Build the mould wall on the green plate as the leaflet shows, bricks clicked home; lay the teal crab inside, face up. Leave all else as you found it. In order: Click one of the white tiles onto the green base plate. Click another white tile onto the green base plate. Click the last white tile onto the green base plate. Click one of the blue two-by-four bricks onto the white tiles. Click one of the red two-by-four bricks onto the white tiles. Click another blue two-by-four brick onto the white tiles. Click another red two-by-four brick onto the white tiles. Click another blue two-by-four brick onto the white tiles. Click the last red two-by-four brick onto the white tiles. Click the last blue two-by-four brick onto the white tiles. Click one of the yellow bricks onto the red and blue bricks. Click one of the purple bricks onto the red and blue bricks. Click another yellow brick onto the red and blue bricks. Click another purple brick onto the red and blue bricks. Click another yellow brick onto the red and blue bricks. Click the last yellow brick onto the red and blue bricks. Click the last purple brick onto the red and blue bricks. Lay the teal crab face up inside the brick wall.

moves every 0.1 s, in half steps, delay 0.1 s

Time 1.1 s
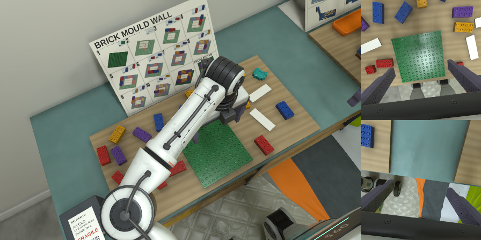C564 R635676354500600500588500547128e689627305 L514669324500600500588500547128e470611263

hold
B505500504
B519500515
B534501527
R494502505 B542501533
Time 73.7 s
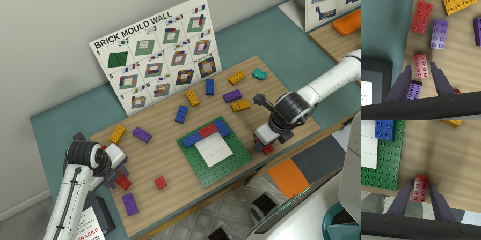C564 R557703323500600500585500552046e623634359 L437698295500600500567500574045e433628220

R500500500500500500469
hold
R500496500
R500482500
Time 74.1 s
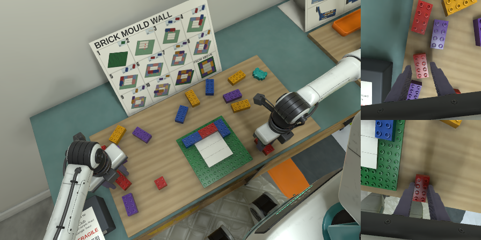C564 R557703323500600500585500552031e623634359 L437698295500600500567500574045e433628220

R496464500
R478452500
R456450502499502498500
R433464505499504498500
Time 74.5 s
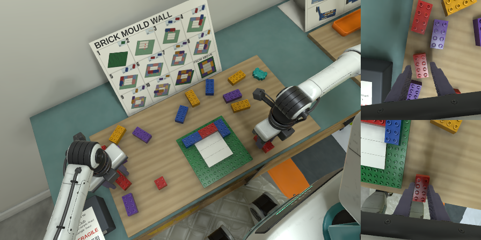C564 R554695323500600500585500552031e621631360 L437698295500600500567500574045e433628220

R418482506500504500500
R418498506501504502500
R426508504501504502500
R445516503
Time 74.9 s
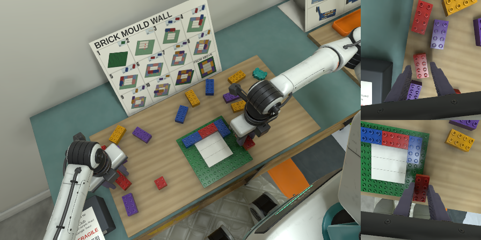C564 R537692324501600500587499549031e605629360 L436698295500600500567500574045e433628220

R463520503501502502500
R483514502
hold
hold
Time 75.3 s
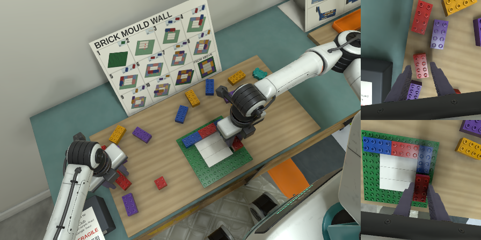C564 R531695325501600500588500548031e597631359 L437698295500600500567500574045e434628220

hold
hold
R502508499
R503516501
R501524502
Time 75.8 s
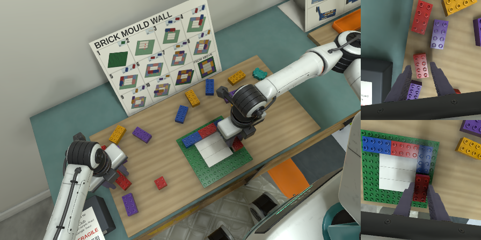C564 R531696324500600500588500548031e597631359 L437698295500600500567500574045e433628220

R499526503
R496520502
R496510500
hold
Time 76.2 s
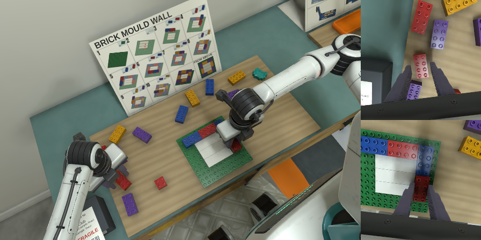C564 R531701325500600500588500548031e597634359 L437698295500600500567500574045e433628220

R497502499
hold
R502504499
R502518499
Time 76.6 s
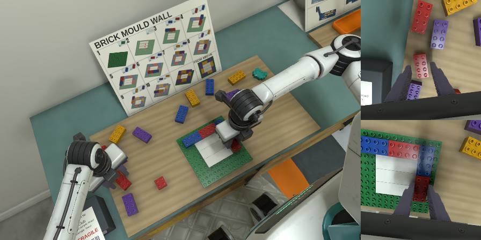C564 R530701325500600500588500548031e597634359 L437698295500600500567500574045e433628220

R502532499
R502534499
hold
hold
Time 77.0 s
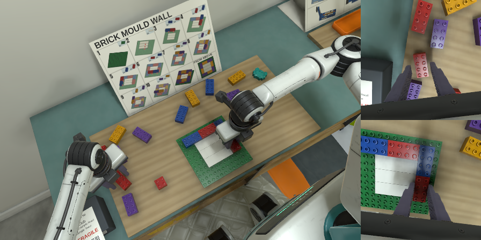C564 R530702325500600501588500548031e597634359 L437698295500600500567500574045e434628220

hold
R502514499 L499512503
R502502499 L499522503
R502498499 L500524500
